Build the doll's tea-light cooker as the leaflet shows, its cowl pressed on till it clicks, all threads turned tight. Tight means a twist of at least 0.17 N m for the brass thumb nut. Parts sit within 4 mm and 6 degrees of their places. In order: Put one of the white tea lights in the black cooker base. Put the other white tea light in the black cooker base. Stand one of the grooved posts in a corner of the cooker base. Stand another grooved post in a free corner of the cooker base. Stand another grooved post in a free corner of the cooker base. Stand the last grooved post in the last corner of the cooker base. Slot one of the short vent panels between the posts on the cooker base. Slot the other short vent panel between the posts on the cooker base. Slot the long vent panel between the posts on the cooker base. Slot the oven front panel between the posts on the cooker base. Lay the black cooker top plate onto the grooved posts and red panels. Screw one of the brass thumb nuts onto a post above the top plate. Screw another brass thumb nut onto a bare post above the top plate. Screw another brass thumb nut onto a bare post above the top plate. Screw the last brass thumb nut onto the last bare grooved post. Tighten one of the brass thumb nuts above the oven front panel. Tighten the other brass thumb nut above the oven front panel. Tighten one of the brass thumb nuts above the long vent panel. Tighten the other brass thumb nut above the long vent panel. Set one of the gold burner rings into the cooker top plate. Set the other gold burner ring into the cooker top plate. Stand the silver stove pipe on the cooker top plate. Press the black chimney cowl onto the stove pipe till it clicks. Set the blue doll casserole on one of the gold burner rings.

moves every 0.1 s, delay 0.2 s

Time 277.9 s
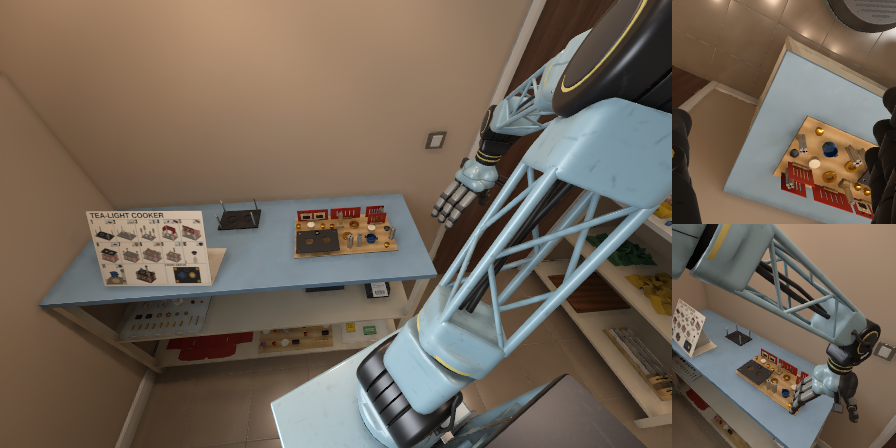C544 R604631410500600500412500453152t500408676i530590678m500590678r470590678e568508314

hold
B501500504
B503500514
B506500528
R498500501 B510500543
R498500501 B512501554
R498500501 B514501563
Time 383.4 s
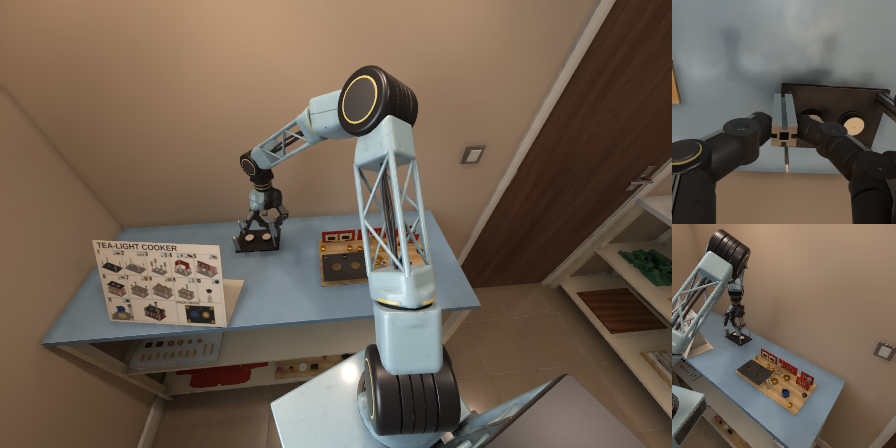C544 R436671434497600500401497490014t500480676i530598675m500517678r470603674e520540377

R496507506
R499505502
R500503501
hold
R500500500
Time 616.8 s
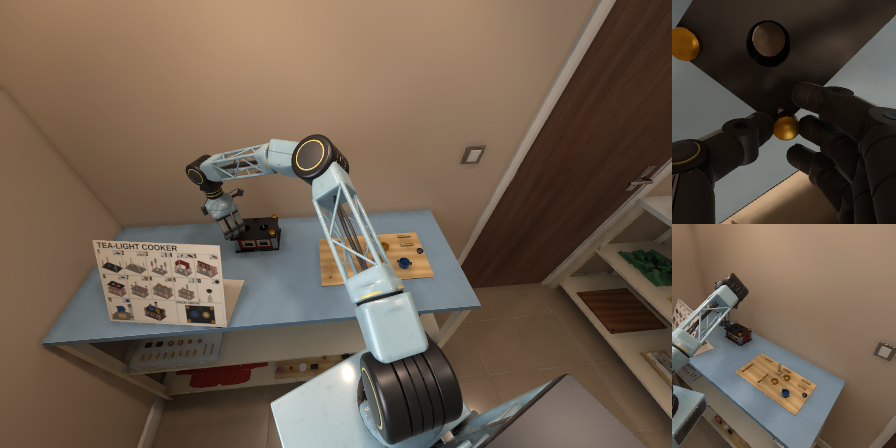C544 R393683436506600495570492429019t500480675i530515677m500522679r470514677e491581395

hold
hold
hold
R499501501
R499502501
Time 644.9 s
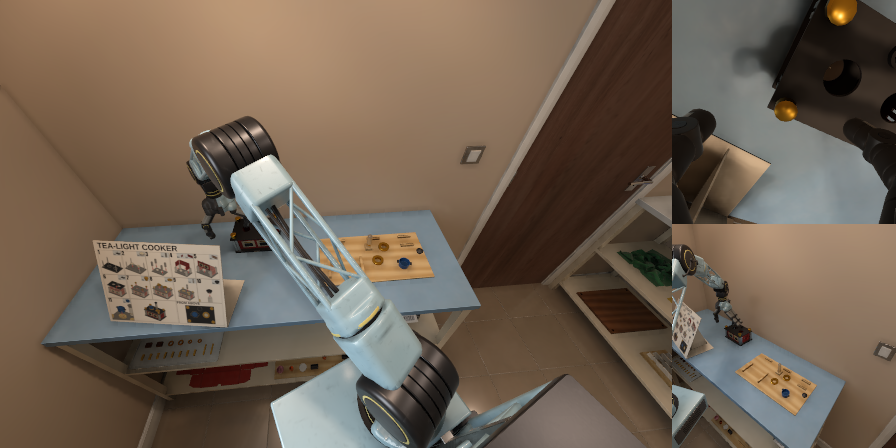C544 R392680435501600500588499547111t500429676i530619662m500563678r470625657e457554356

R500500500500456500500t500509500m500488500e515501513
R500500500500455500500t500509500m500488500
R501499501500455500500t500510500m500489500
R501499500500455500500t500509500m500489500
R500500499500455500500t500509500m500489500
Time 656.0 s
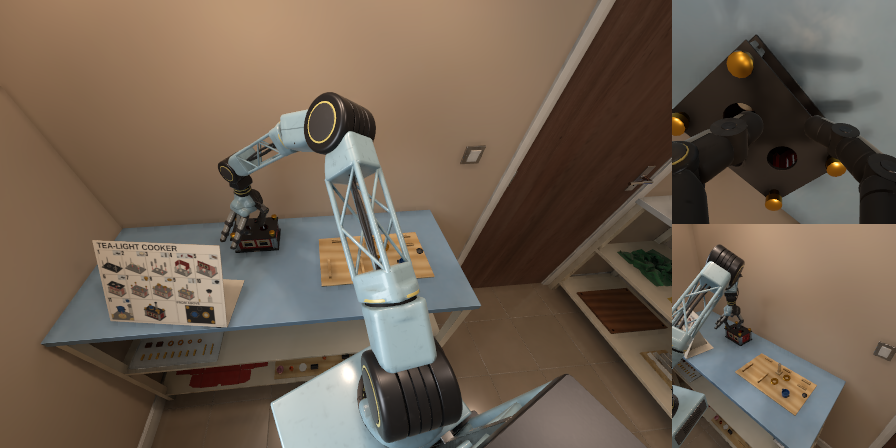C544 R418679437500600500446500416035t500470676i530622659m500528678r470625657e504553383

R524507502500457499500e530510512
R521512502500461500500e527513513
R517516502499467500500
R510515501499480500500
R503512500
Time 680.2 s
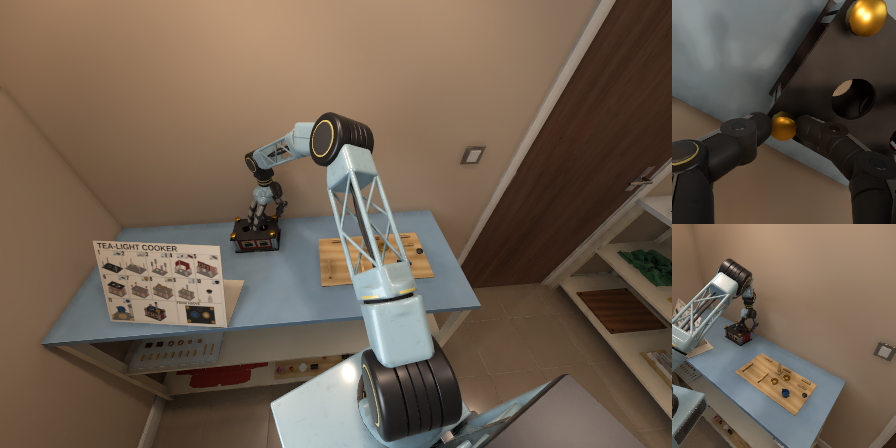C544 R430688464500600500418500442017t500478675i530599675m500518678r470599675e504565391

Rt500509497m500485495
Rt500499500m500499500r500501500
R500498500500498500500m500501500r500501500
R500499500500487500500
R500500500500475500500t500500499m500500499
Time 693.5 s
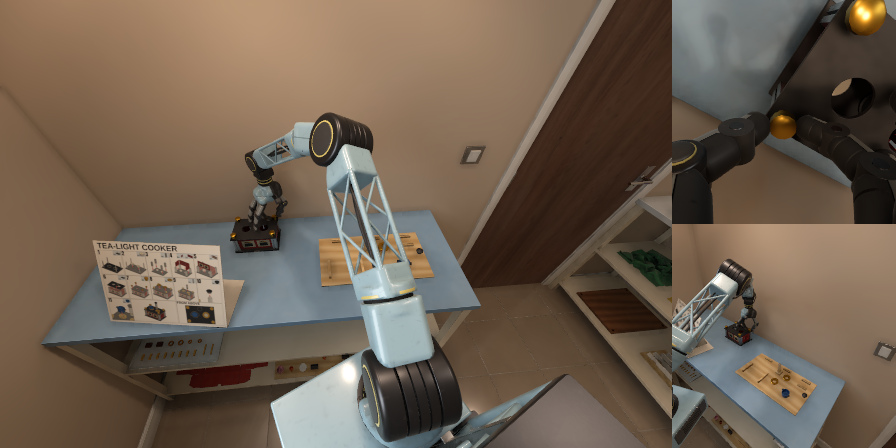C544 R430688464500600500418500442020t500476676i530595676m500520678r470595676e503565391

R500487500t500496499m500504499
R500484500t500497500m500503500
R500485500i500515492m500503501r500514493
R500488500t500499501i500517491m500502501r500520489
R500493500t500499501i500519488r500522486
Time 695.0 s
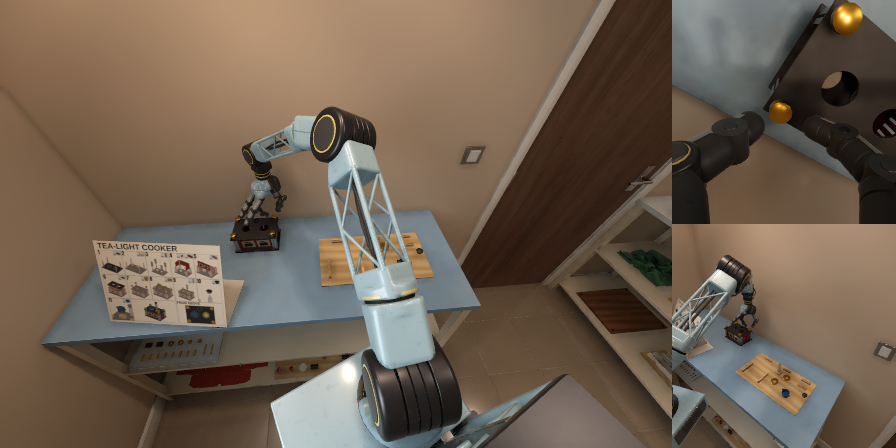C544 R429680463500600500418500443034t500471676i530625657m500527678r470623659e504562389

R468500476
R463500472500499500500
R460500471500498500500
R460500471
R462500471500499500500
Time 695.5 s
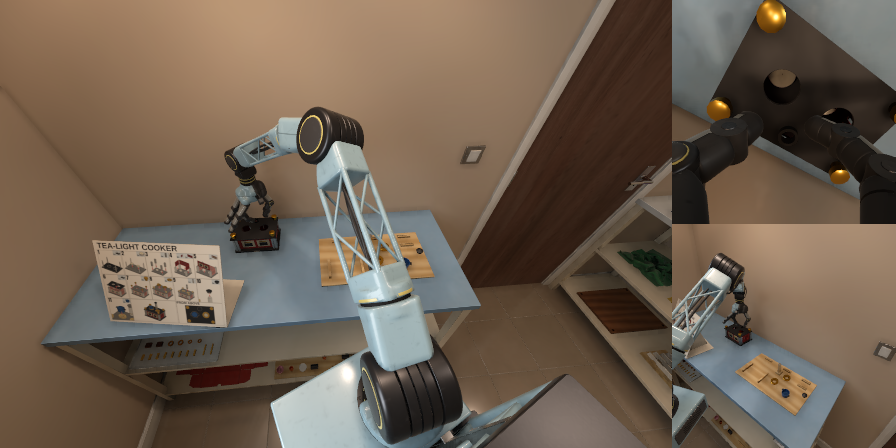C544 R415680452500600500419500442035t500470676i530624657m500528678r470622659e496560386

R465501474500499500500
R470504477
R478510483500499500500
R487515490
R494516496
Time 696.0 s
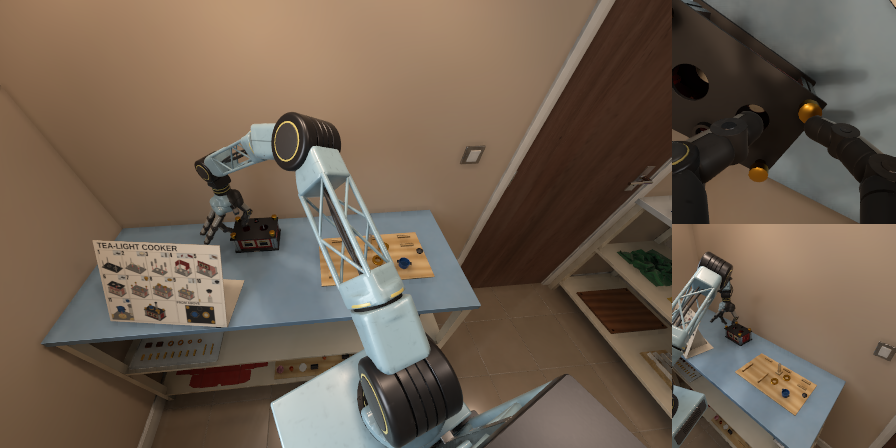C544 R396681438501600500420500440035t500470676i530624657m500528678r470622659e484561382

R498513499500500501500
R500508500
R501503500
hold
hold
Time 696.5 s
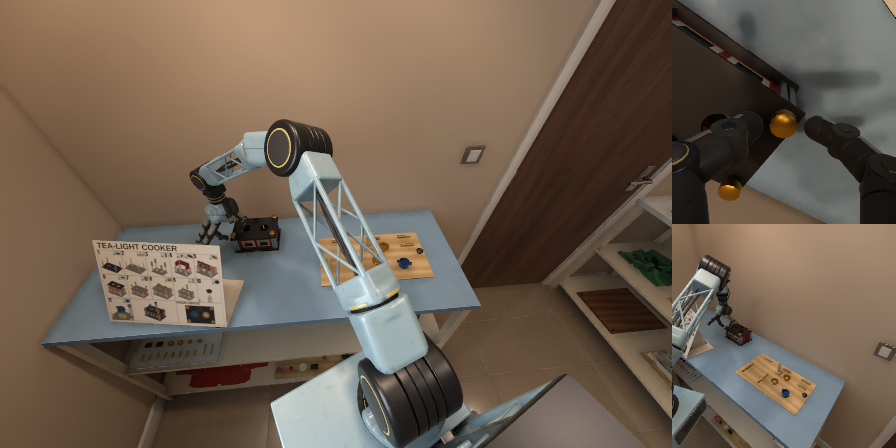C544 R392687435500600500421500439035t500470676i530624657m500528678r470622659e480565382

R500500500
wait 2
R500500500
hold
R500501500
Re502502503
hold
Rt500502500m500498500r500503497
R500499499t500505500m500495500
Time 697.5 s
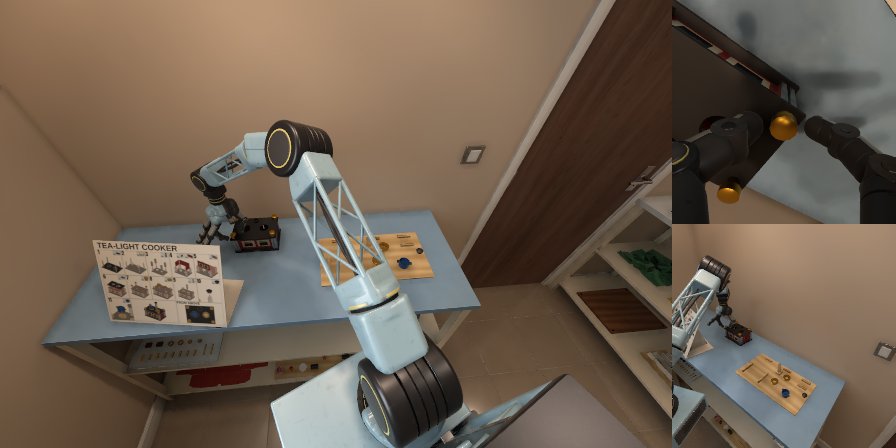C544 R392688435500600500421500439035t500470676i530624657m500528678r470622659e480565382

hold
Rt500505500m500495500r500503497
Rt500505500m500495500
Rt500505500m500495500
Rt500505500m500495500
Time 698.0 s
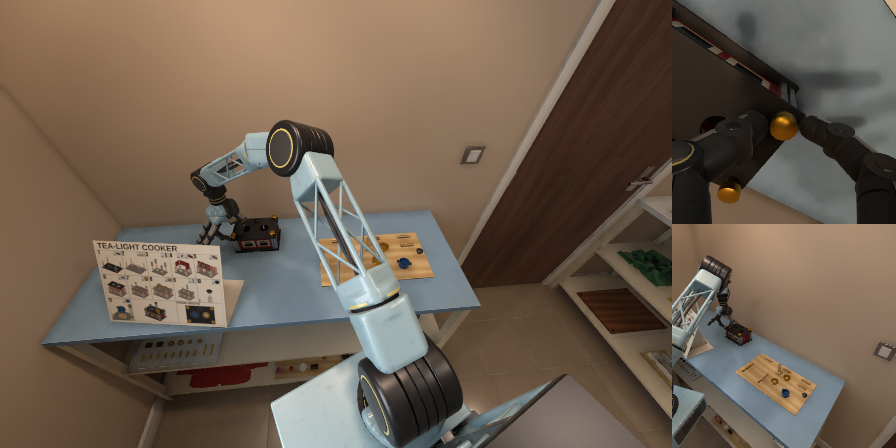C544 R392688435500600500420500439026t500474676i530624657m500523678r470621660e481565383

Rt500504498i500499501m500493497r500503497
R500500499t500513495i500495505m500480491r500500499
Rt500521491i500493506m500468484r500497503
Rt500523490i500492506m500466483r500494505
Rt500523490i500491507m500466483r500494504
Ri500494504r500493505
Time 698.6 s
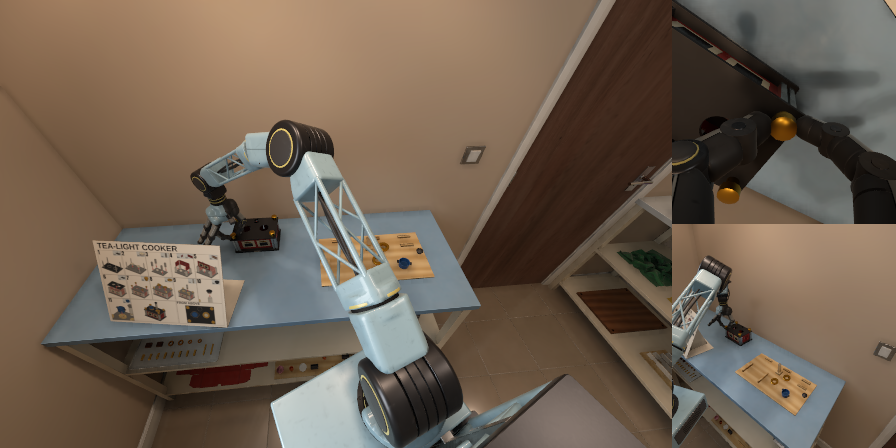C544 R392688435500600500421500439018t500478676i530620661m500519677r470617663e481565382

Ri500497502r500495504
Rr500493504
R501499500500501500500i500502499r500496502
R501499500500506500500
R500499500500512500500
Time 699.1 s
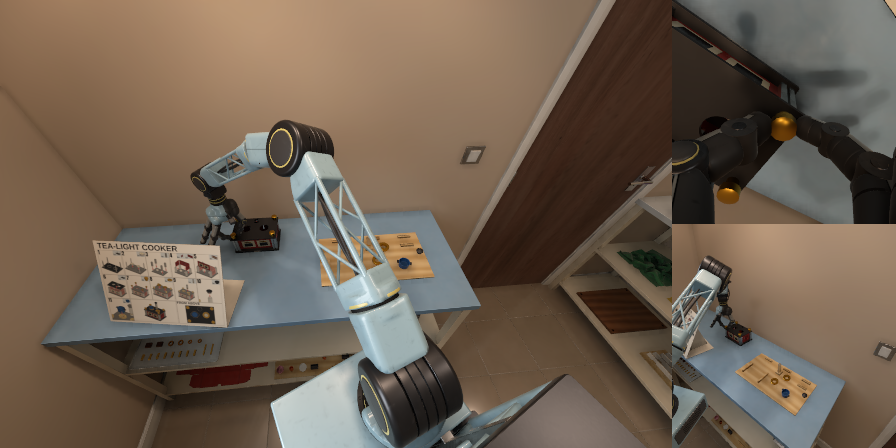C544 R392688435500600500421500439017t500478675i530606672m500519677r470608670e481565382

R500499499500515500500
R500499499500516500500
R500499499500516500500
R500499499500516500500
R501499499500512500500
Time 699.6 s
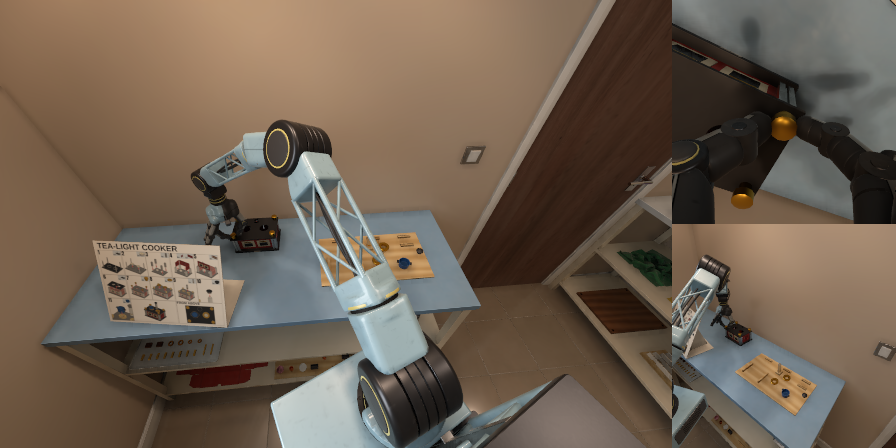C544 R392688435500600500411500455017t500478675i530608670m500519677r470601675e479564381

R500499500500499500500
hold
hold
hold
hold
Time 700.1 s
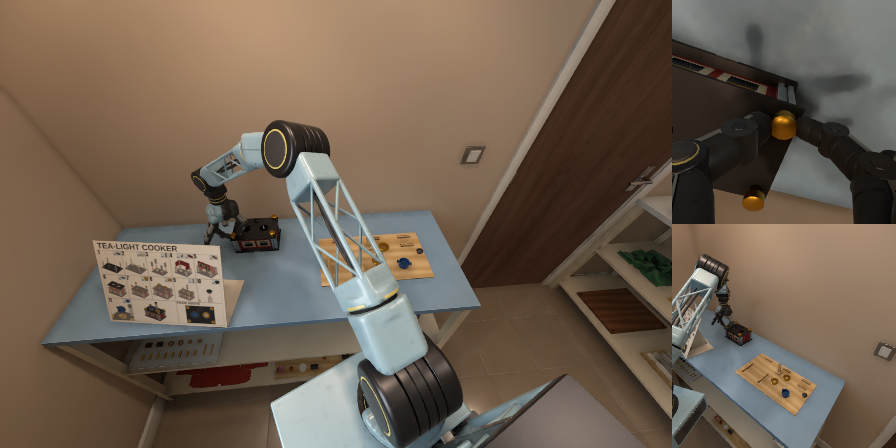C544 R392688436500600500407500463017t500478675i530608670m500519677r470601675e479564381

Rt500520492m500471487r500506497
Rt500508497m500487495r500503499
Rt500499500m500499500r500499500
Rm500501500
R500496499
R501492499t500500499
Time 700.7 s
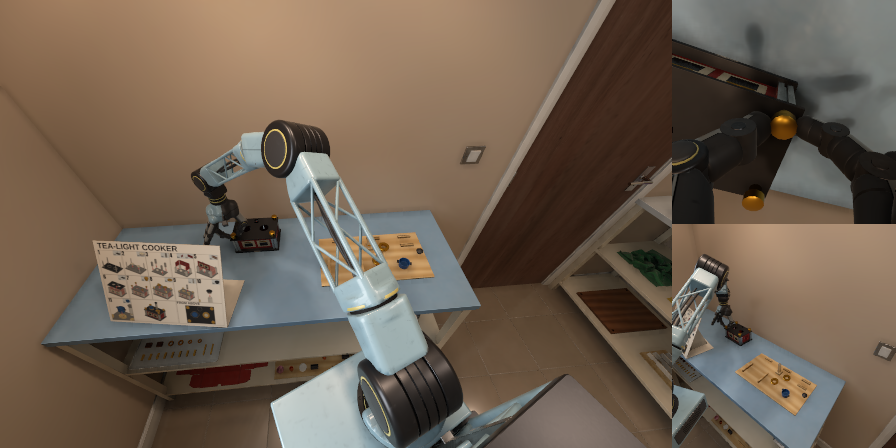C544 R392688436500600500407500464018t500478676i530608670m500519678r470604673e479564381

R500487499t500498500i500504497m500502500r500510495
R500484500t500495500i500507495m500505500r500508495
R500484500i500509493m500506500r500521486
R501487500t500497500i500509493m500504500r500516489
R501493500r500522484
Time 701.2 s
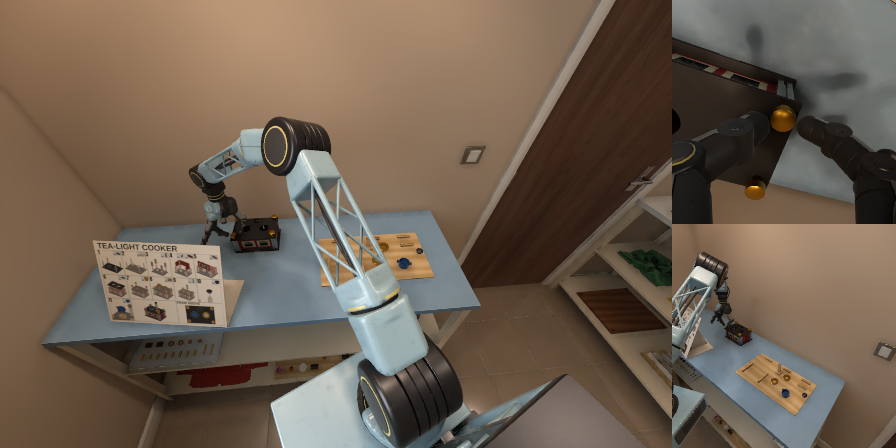C544 R392684435500600500407500464025t500475676i530611668m500523678r470599676e479562379

hold
Ri500505496r500510491
R500500500i500505496r500505495
R501500500t500498500i500505496m500502500r500504496
R509500499t500494500m500506500r500503497
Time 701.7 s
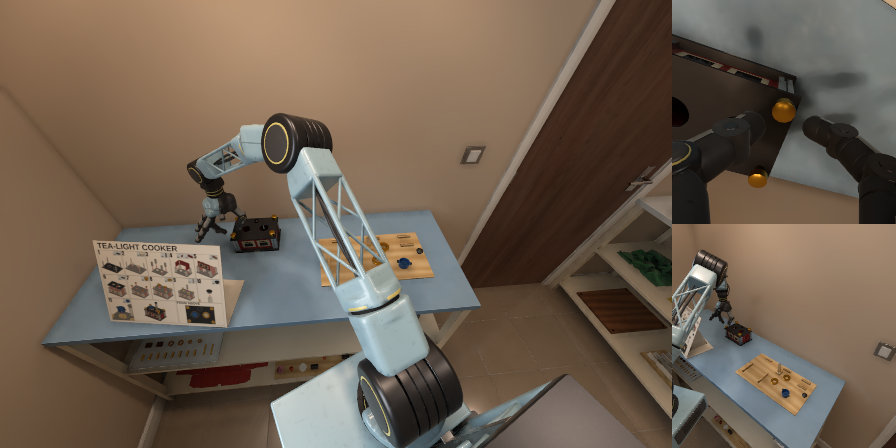C544 R392680435500600500407500464032t500472676i530620661m500526678r470621660e480560379

R519500498t500491500m500509500r500503497
R531499497t500489500m500510500
R540499496t500492500r500506494
R551500495500501500500
R559499494
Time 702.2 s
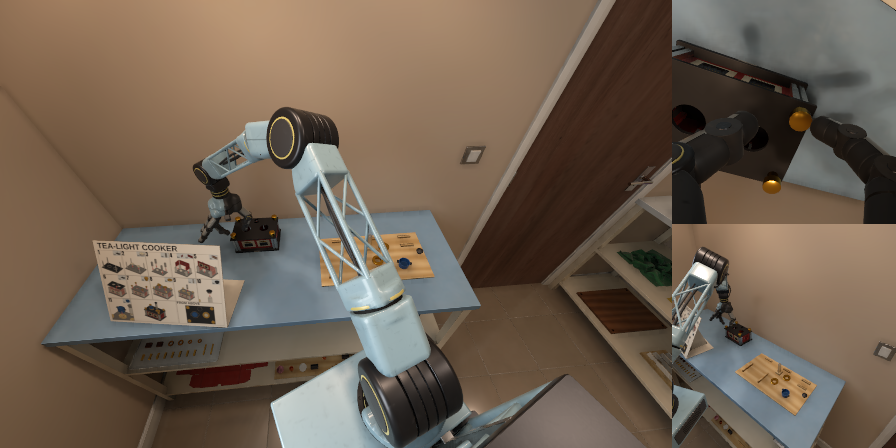C544 R399680435500600500407500464048t500464676i530625657m500535678r470618663e485556378

R565499494
R567500493499501500500
R568500493499502499500e542477492
R568499493
R568500493
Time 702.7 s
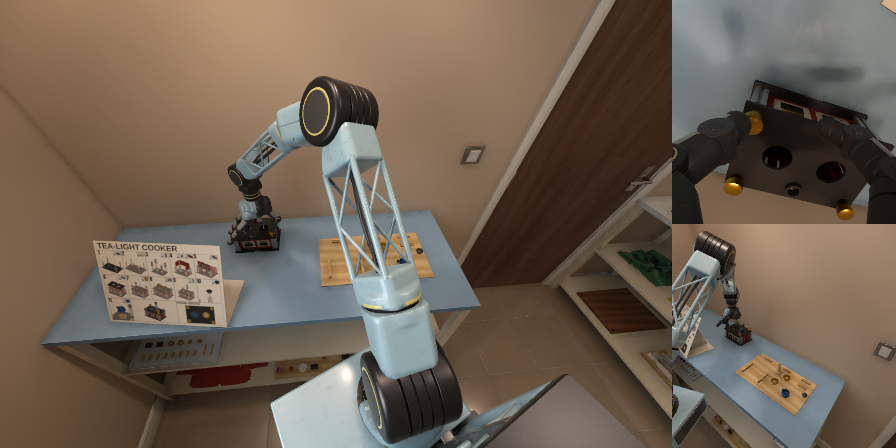C544 R429680432499600500406499465056t500459676i530625657m500538678r470619662e504542374

R567500492499502500500
R567500493
R568500493500502499500
R568500493
R568500493499501499500
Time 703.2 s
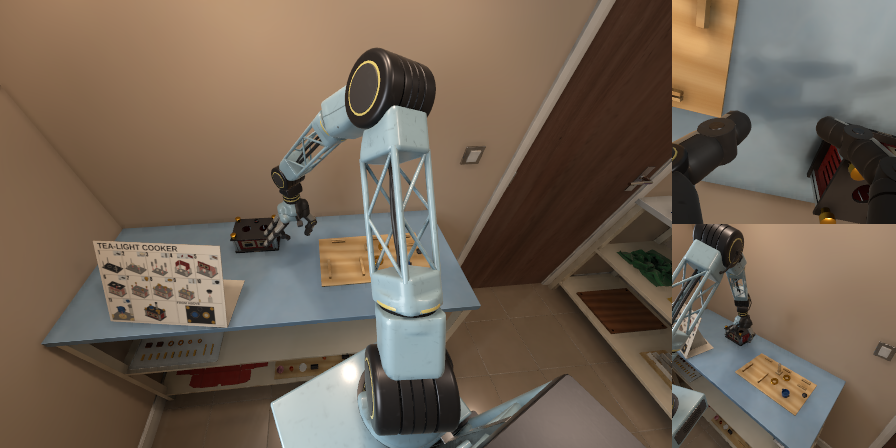C544 R465680428499600500405499468056t500459676i530625657m500539678r470619662e524531368

R568500493499502500500
R568500493
R567499492
R566500493500501499500
R563500494
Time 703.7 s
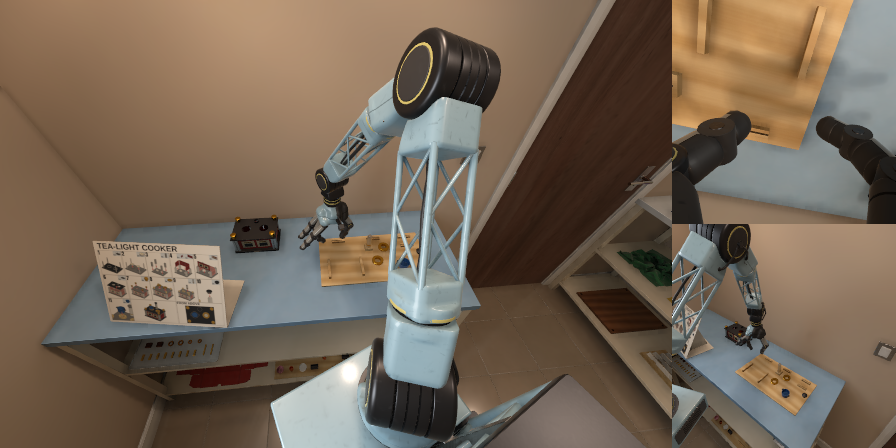C544 R500680424499600500405499470056t500459676i530625657m500539678r470619662e542524359

R558500493499501499500e529497486
R551500494
R544501495500501499500
R535503497
R528505497500501500500
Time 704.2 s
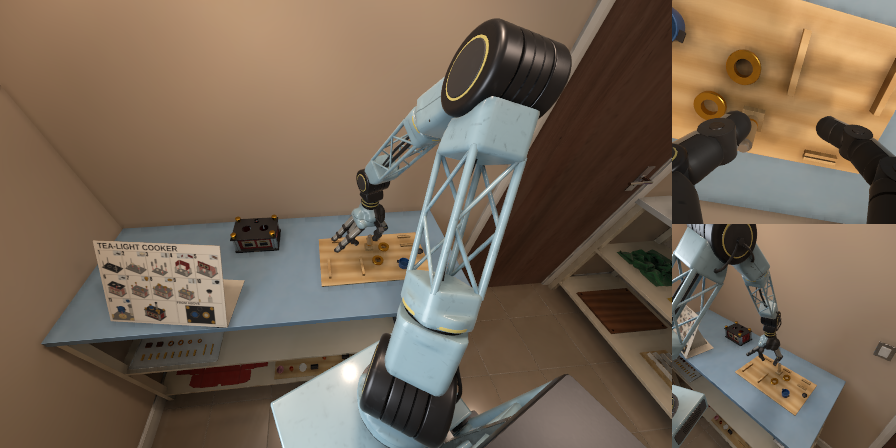C544 R529680421500600500404500471056t500459676i530625657m500539678r470619662e558522351

R518508498
R510510499
R502507500
R500503500
hold
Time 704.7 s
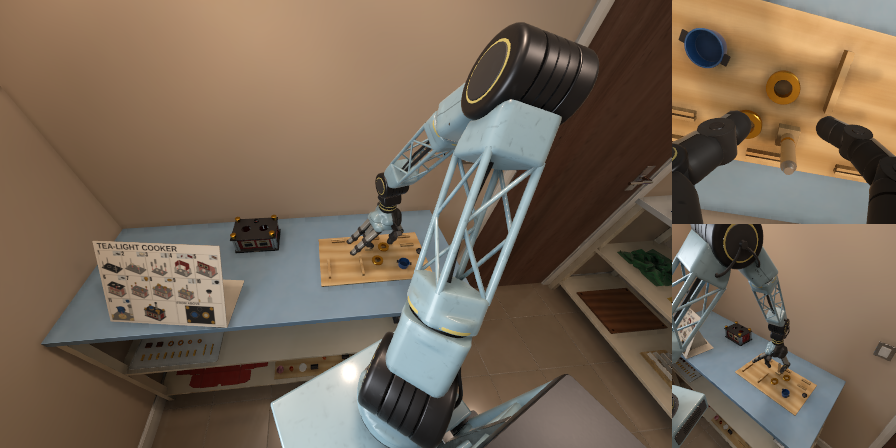C544 R544683420499600500404499472056t500459676i530625657m500539678r470619662e564523350

hold
R499507501
R499515501
R499525501
R500530500
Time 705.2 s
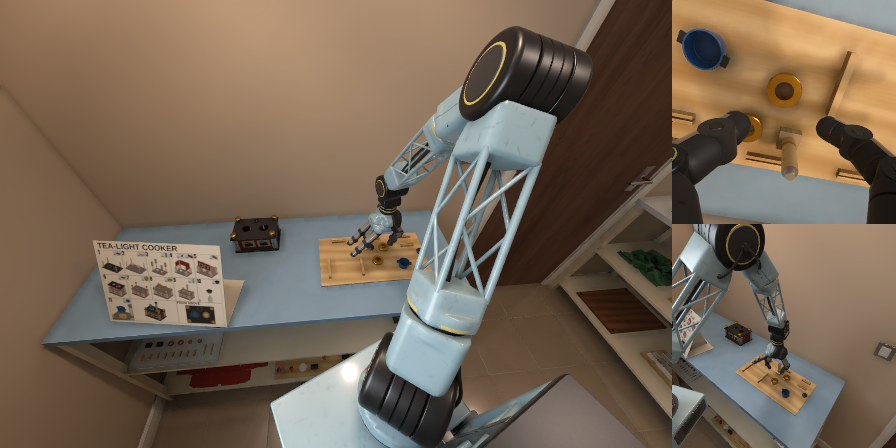C544 R544686420500600500404500472056t500459676i530625657m500539678r470619662e564524352

R499532500
R500531500
R500526500
R500522500
R500516500
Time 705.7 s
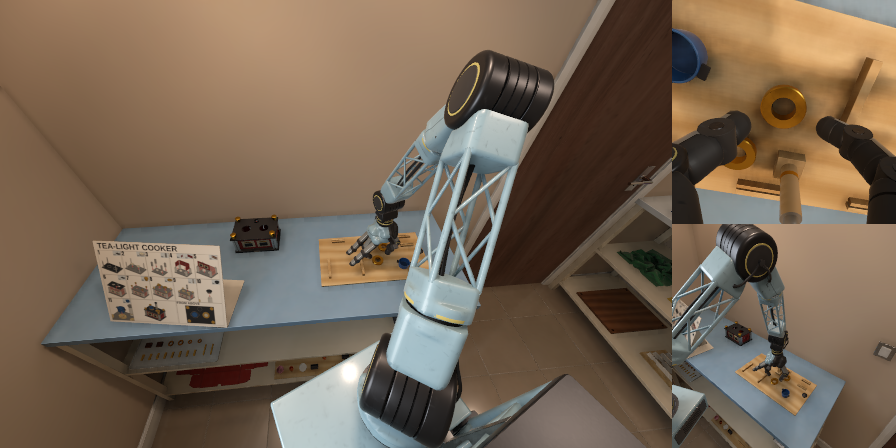C544 R544702420500600500404499472056t500459676i530625657m500539678r470619662e564532362

R500511500
hold
R500501499
hold
R500500500500500499500
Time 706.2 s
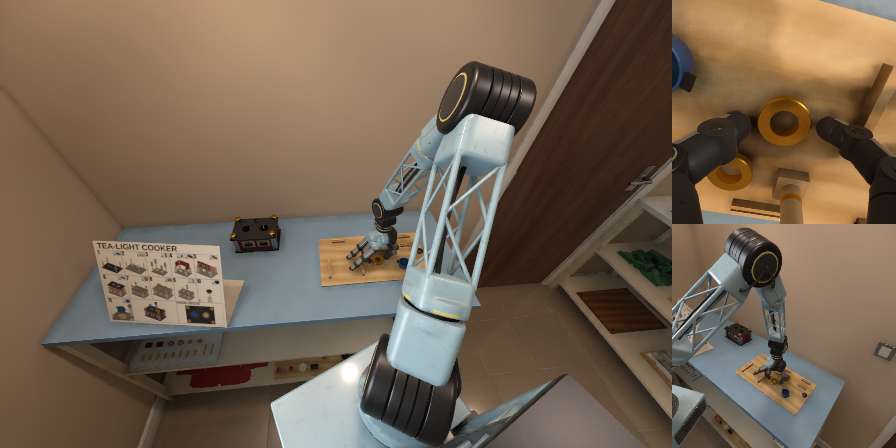C544 R544708420500600500404500472056t500459676i530625657m500539678r470619662e563536368

R500500500
hold
hold
R500500500
R500501500
hold
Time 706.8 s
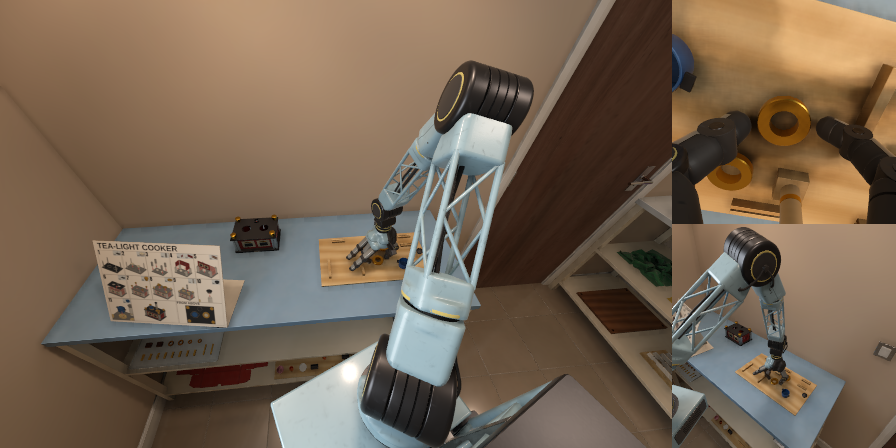C544 R544708420501600500404500472056t500459676i530625657m500539678r470619662e562536368

R500502500
hold
R500500500
hold
hold
hold
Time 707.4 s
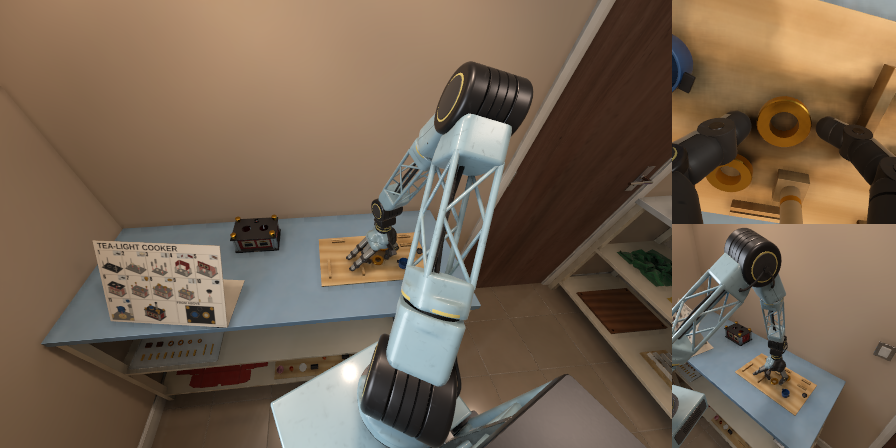C544 R544708420500600500404500472056t500459676i530625657m500538678r470619662e562536368

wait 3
Rt500504500m500497500
Rt500507500m500493500
Rt500510500m500490500
Rt500503499i500499501m500496499r500505495
Rt500506499i500495504m500490498r500502498
Rt500510497i500493506m500484495r500498501
Rt500511497i500493506m500483495r500495504
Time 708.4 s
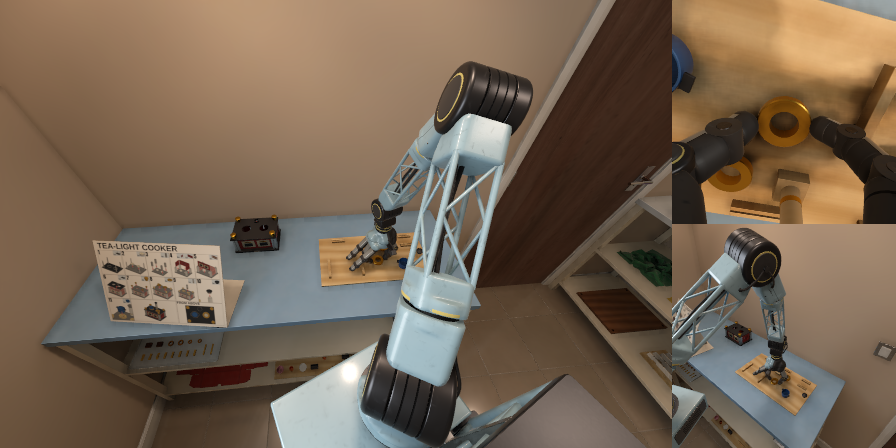C544 R544708420500600500404500472044t500466676i530625657m500533678r470619662e562536368

Rt500512497i500492506m500483495r500495504
Ri500492506m500484496r500497502
Ri500492506r500498502
Ri500492505r500498501
R500499500i500492505r500498501
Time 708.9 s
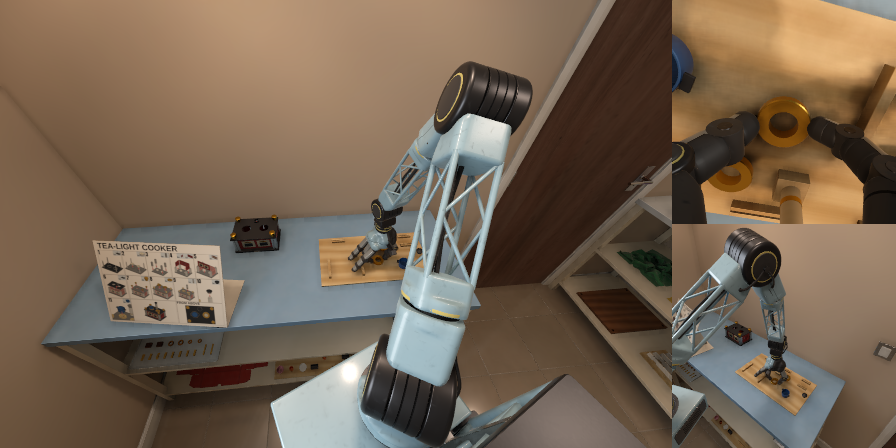C544 R544708420501600500404500472041t500467675i530615665m500531677r470611668e562536368

R500497500
R500495500i500494503
R499493500
R499488500
R498482500i500496502
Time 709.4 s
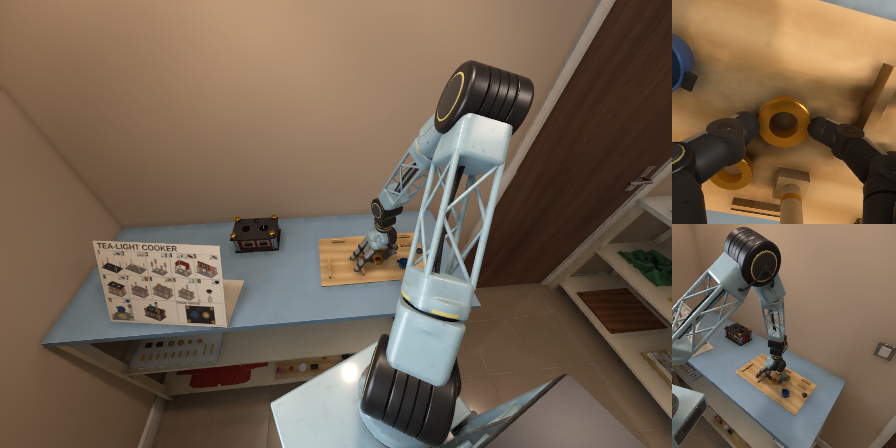C544 R544707420500600500404500472041t500467675i530603673m500531677r470603673e562536368

R495473500
R490467502
R480463504i500497501r500505497
R468463506
R458469509
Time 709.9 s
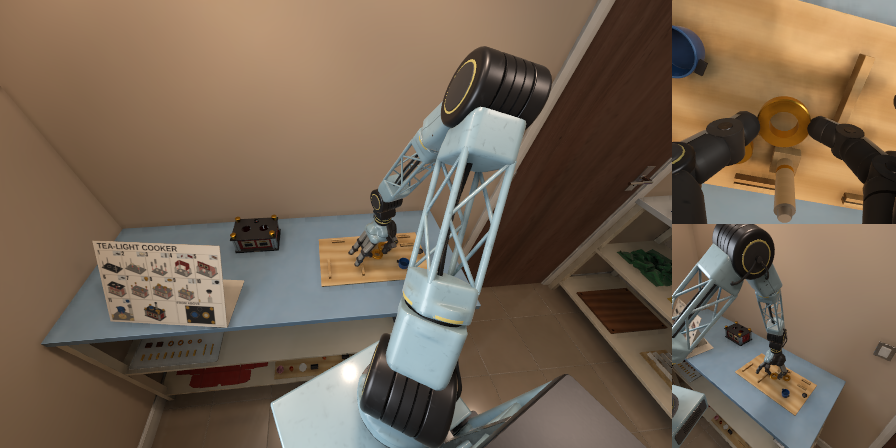C544 R542696420501600500404501472041t500467675i530597675m500531677r470603673e561529360

R453477510
R449484511500501501500
R448488511
R447493510
R447496511
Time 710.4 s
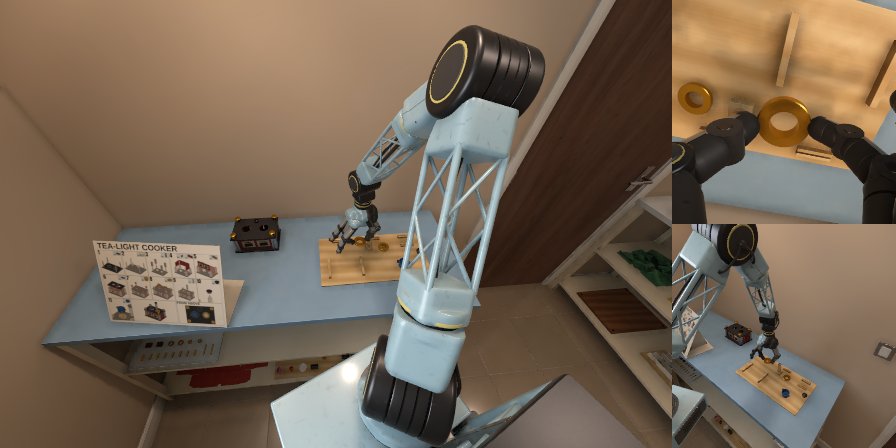C544 R521682425500600500404500473041t500467675i530595676m500531677r470608671e551524356

R447498511
R447498511
R447499511
R447500511
R447500511
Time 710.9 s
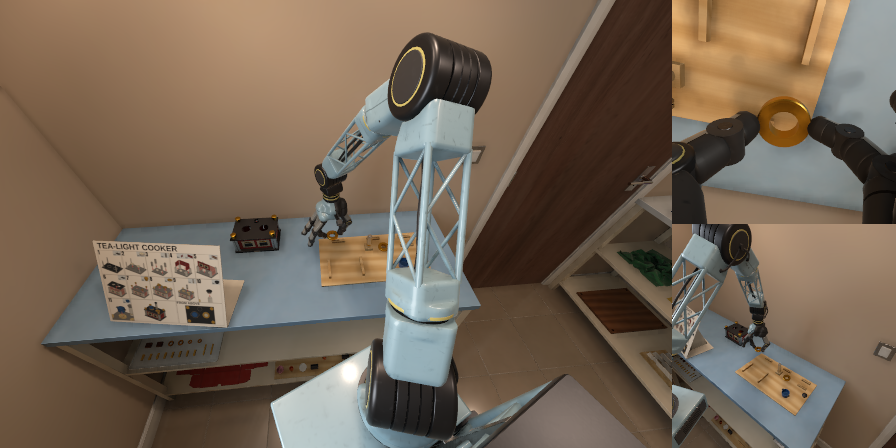C544 R493680430500600500404500473041t500467675i530595676m500531677r470608671e538527363

R447499511
R447499511
R447500511
R447500511
R447500511501501501500e473518513
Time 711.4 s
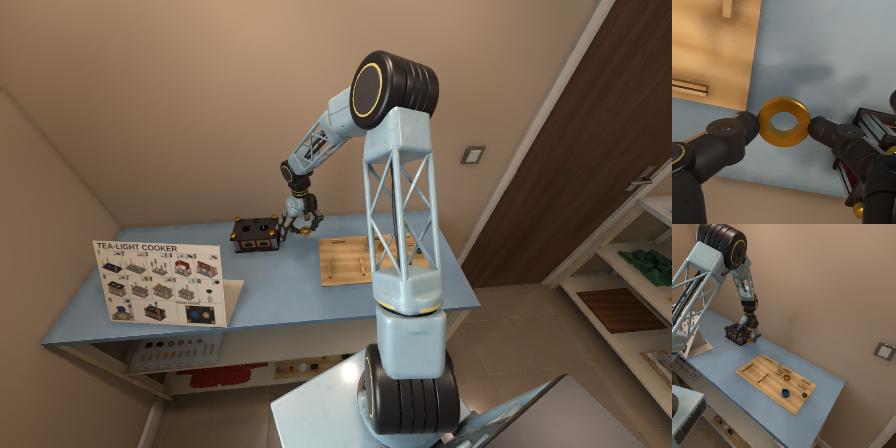C544 R465680436500600500404500474041t500467675i530595676m500531677r470608671e523534370

R447499510
R447499511
R446499511
R447500510
R448500510
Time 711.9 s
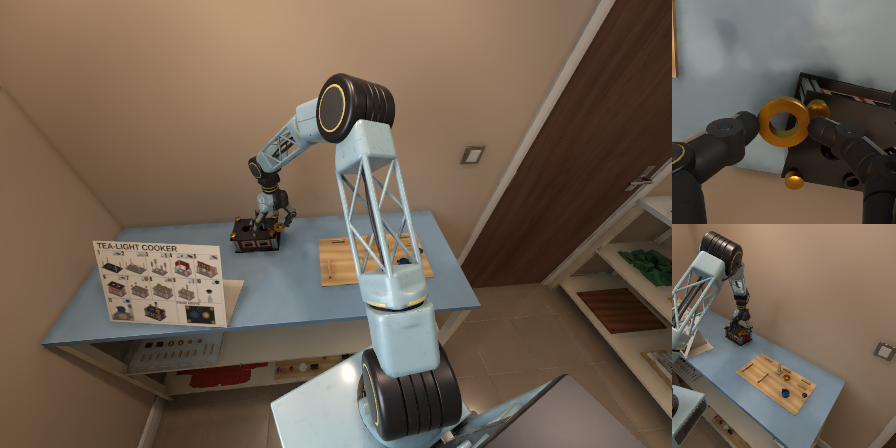C544 R438680442500600500403500474041t500467675i530595676m500531677r470608671e507543377

R450500510
R455501509
R461503508
R470507507
R479512505
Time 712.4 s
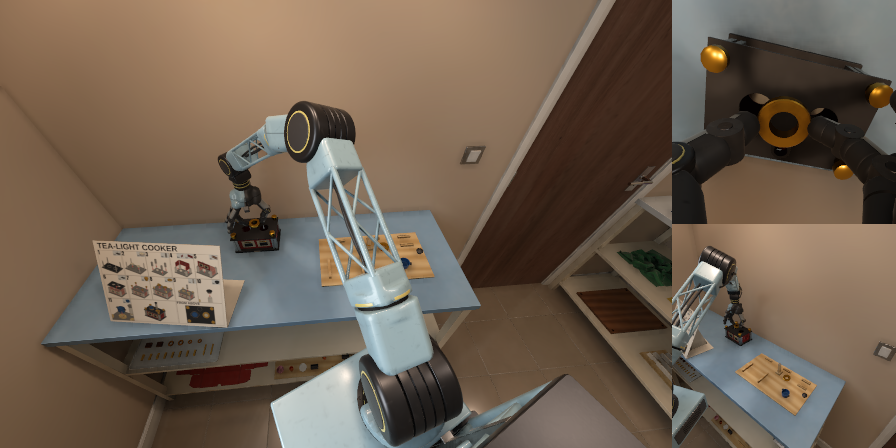C544 R414680446500600500403500475041t500467675i530595676m500531677r470608671e491556381

R488513502
R495511501
hold
R500502500
hold
